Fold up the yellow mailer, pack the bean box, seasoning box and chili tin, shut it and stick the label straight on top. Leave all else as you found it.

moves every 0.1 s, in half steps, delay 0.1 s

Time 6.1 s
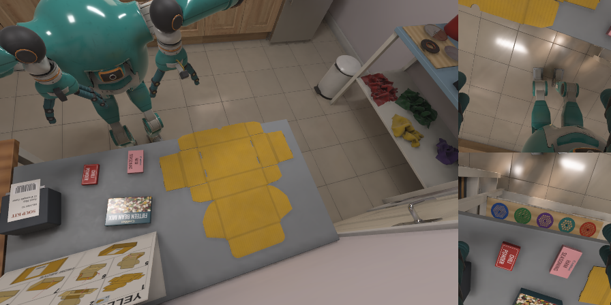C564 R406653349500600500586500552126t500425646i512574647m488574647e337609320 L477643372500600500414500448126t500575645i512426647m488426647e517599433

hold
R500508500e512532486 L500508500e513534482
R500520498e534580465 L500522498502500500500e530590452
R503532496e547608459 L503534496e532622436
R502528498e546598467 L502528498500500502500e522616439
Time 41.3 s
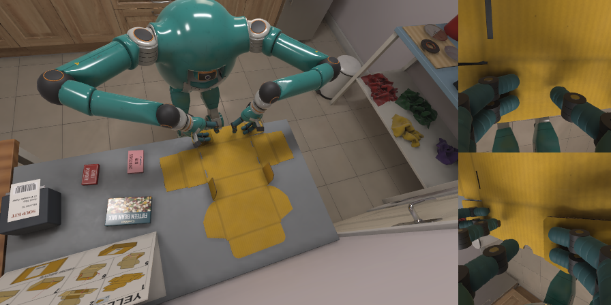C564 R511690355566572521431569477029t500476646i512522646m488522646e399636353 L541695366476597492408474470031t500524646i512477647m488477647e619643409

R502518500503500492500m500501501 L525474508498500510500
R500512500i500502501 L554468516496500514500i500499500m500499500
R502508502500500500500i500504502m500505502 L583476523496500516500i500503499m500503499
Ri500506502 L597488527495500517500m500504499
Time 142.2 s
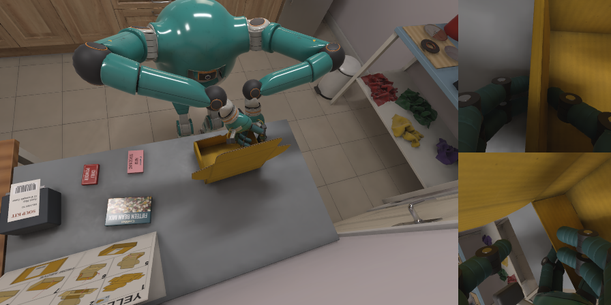C564 R553665339571567480435574517044t500468646i512530647m488530647e438608352 L554694347521584449406502465012t500519644i512490645m488490645e609625404

R557522501499500492500
R539524498
R523518497
R510510500
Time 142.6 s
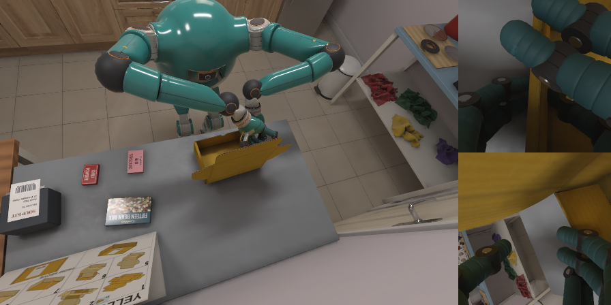C564 R562670339574565480437576517044t500468646i512530647m488530647e447611350 L554694347520584449406502465012t500519644i512490645m488490645e609625404

R504504499
hold
hold
hold
R498510498
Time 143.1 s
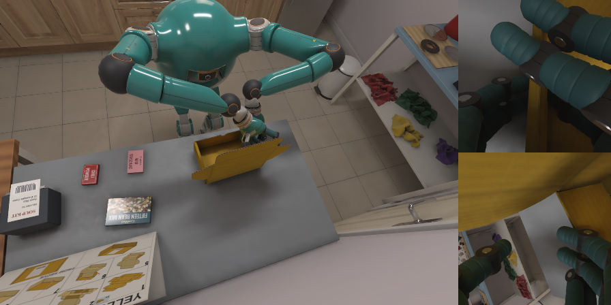C564 R563670339574565480437576517044t500468646i512530647m488530647e448611350 L554694347520584449406502465012t500519644i512489645m488490645e609625404

R497516495e500502498
R496518497e500504498
R497522495i500502500e501508496
R497522495500500500500m500505500
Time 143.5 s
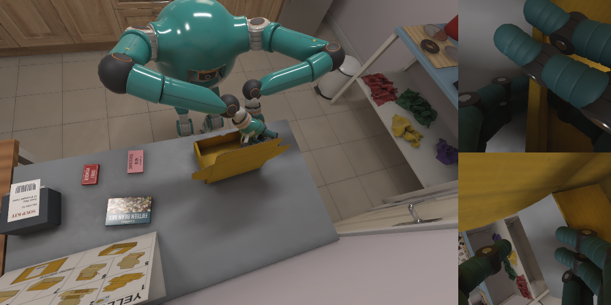C564 R562672339574565481438576517039t500468646i512526646m488524646e447611350 L555694347521584449406502465012t500519644i512489645m488490645e609625404

Ri500505501m500508501
Ri500507501m500510501 Lt500487495i500508497m500509497
Ri500508502m500512502
Ri500509502m500513502
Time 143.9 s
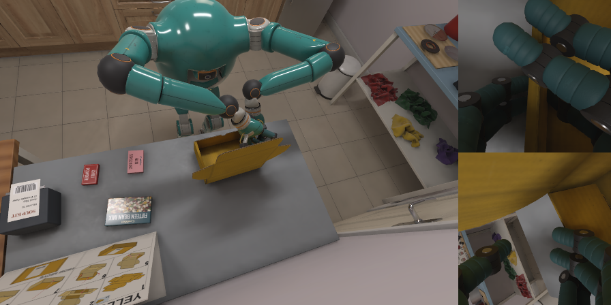C564 R562672339574564481438576517038t500468646i512525646m488523645e447611349 L555694347521584449406502465012t500518644i512490645m488490645e609625404

Ri500510501m500515502
Ri500511501m500516502
R501518494i500512502m500517502
Rm500517502
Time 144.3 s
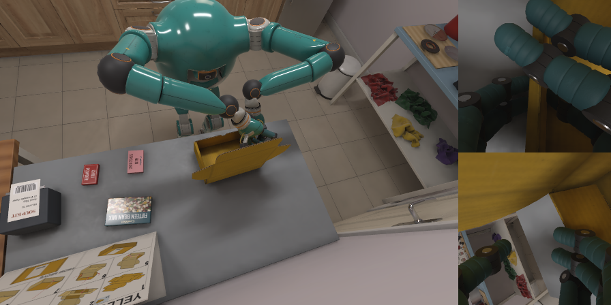C564 R562672339574564481438577517040t500468646i512527646m488525646e447611350 L555694347521584449406502465011t500518644i512490645m488490645e609625404

Ri500512502m500517502
hold
R497528495i500512502m500517501
R495536495i500512502m500517501
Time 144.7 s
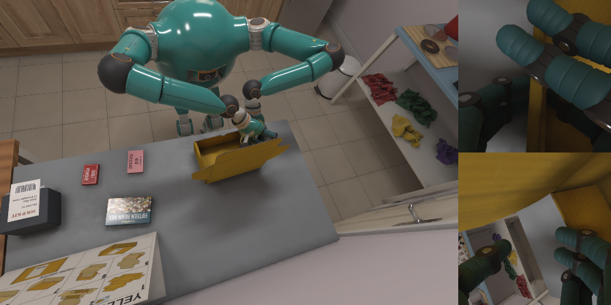C564 R562671339574564480438577517042t500468646i512528646m488527647e447611350 L555694347521584449406502465010t500518644i512490645m488490645e609625404

R493542493i500513502m500518501
R493546493m500519501 Lt500490496i500509497m500510497
Ri500515502m500521501 Lt500492497i500509497m500510497
Ri500517502m500522501
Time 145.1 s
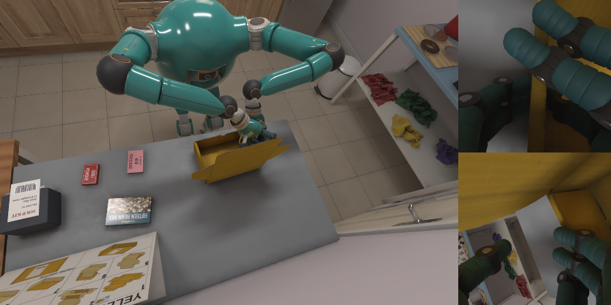C564 R561673339574564481438577516039t500468646i512526646m488525646e446612349 L555694347521584449406502465005t500513643i512491644m488491645e609625404

Ri500518502m500523501
Ri500519502m500524500
Rm500525500
Ri500520502m500526500
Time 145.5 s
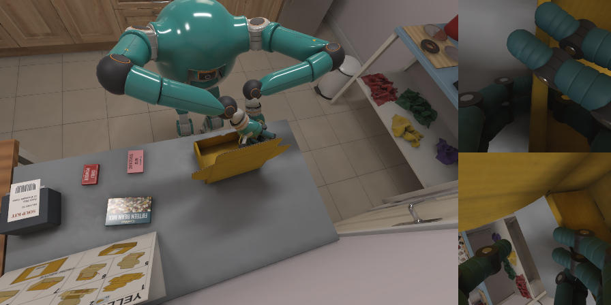C564 R561673339574564481438577516039t500468646i512526646m488525646e446612349 L555694347521584450406502465005t500514643i512492644m488492645e609625404

Ri500521503m500527501
Ri500522503m500528501
Rm500528501
Ri500523502m500529500
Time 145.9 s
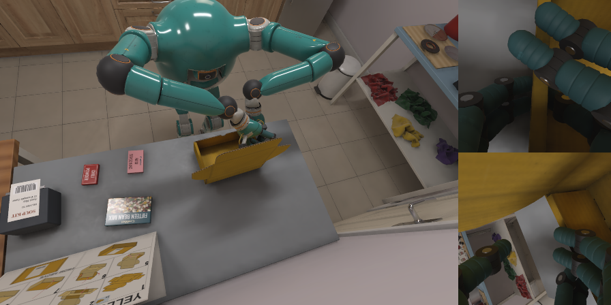C564 R561673338574564480438577516041t500468646i512527646m488527647e446612349 L555694347521584450406502465005t500514643i512492644m488492645e609625404

hold
R497540493i500523502 L501502496500500500500
Ri500524502m500529500
hold
Ri500525502 Li500507498
Ri500525501 L501502496
Rm500529499
Ri500526501 Lt500489495i500509497m500510496
Rm500529499
Ri500526501m500529499 Lt500490496i500508497m500509497
R497536495m500529499 Lt500496498i500503499m500504499
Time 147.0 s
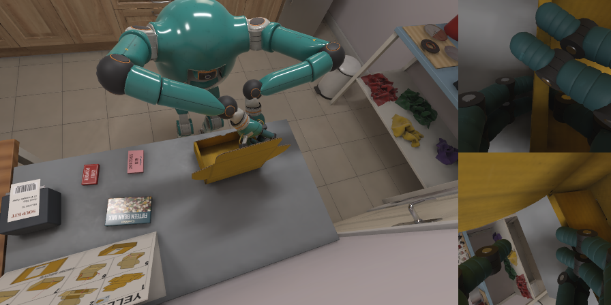C564 R561672338574564480438577516043t500468646i512529646m488529647e446612349 L555694348521584449406502465005t500514644i512493645m488493645e609625404

R501528496i500526501 Lt500501500i500499500m500499500
R496506497e498496502 Lt500502500i500498500m500498500
R486482498e487484508 Lt500503500i500497500m500497500
R476478496m500521499e475486506 Lt500504500i500496500m500496500
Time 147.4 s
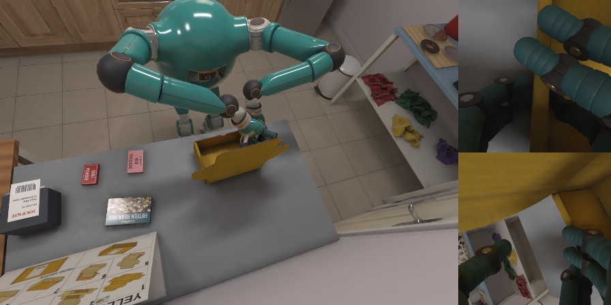C564 R561669338574565481437576517057t500468646i512542648m488544647e446610350 L555694347521584449406502465011t500519644i512491645m488491645e609625404

R470482497498498502500i500511500m500512500 Lt500509501i500486501m500486501
R454482497497496506500i500490500m500502501 L500490500t500514501i500484501m500484501
R434476496499496508500i500480499m500488501 L498476502500500502500i500486501m500486501
R414474493498492514500i500480499m500479500 L498448502501502506500t500504501
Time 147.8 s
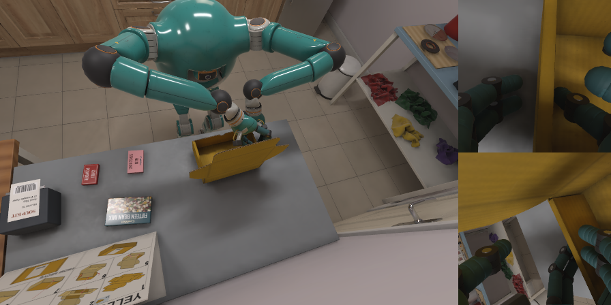C564 R550665337572567481434574515061t500468646i512543648m488551648e435607352 L555691347520584449406501465037t500530645i512476646m488476646e609623404

R402480493495488521500i500487499m500480499 L504420503503506509500t500499500
R400490493494484527500m500486499 L520412513504508513500
R400498491495482532500 L534420528505508517500
R399502488495480534500e447504518 L550436544507508519500t500499500e554490597
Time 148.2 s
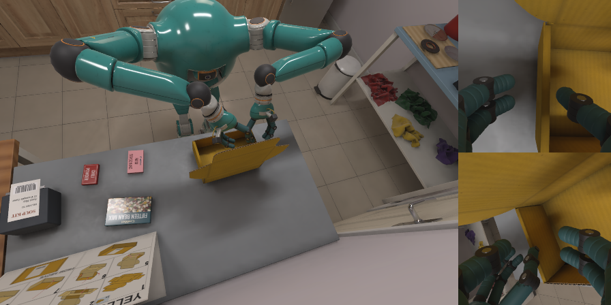C564 R528662335560579485421561504045t500468646i512531647m488531647e419609355 L558673350510586451405493469040t500530645i512473646m488473646e616618417

R397502488493480533500e452500521 L562452560507508517500e554500612
R396502490493480535500e458500520 L566464571508506513500e549512615
R398502490492480537500e465500517 L567474577508504511500e540520618
R399502486492480539500e470508512 L566480581507504509500m500499500
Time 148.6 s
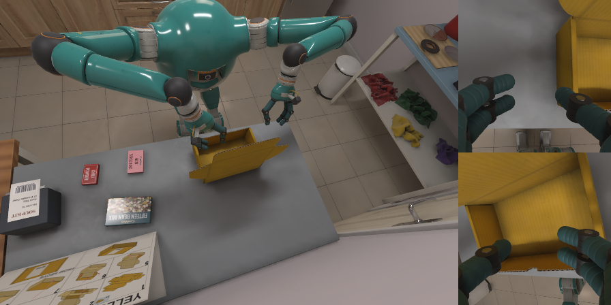C564 R502663332537592487408535485045t500468646i512530647m488530647e409609359 L574664368496589456405483474039t500529645i512473646m488473646e627620443

R399500486492478541500e472512508 L564486583507506507500
R403500487494478542500e480504509 L562488584509506507500
R409500488494480540500 L561490586509504507500
R431500489493484531500 L560490584507504507500
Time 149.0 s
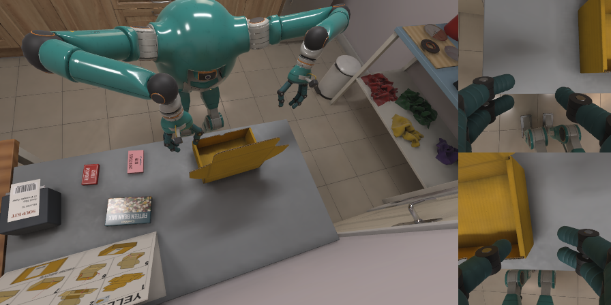C564 R481663329512598485405507469045t500468646i512530647m488530647e403611361 L587661388489591460405478477040t500529645i512473646m488472646e630627470

R457500493495490519500 L558490580507504507500
R477500494498496512500 L547492564505502505500
L530496543506502503500
L515498521
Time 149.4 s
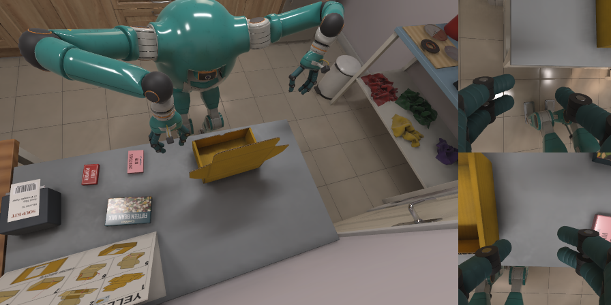C564 R476663329506599484406500466045t500468646i512530647m488530647e402611362 L595660400484592463406475478040t500529645i512473646m488472646e626634487

hold
hold
hold
hold
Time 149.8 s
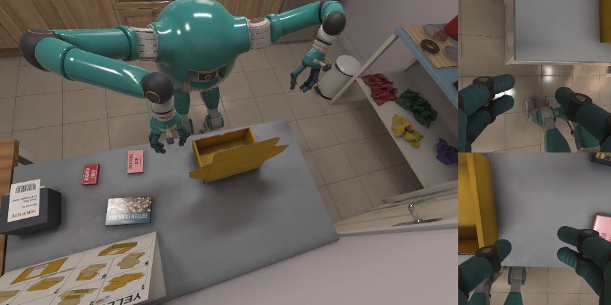C564 R477663329506599484406500466045t500468646i512530647m488530647e402611362 L595660400485592464406475478040t500529645i512473646m488472646e626634487

L502500500
L502498500
hold
hold
R491502491t500499500i500501500m500501500
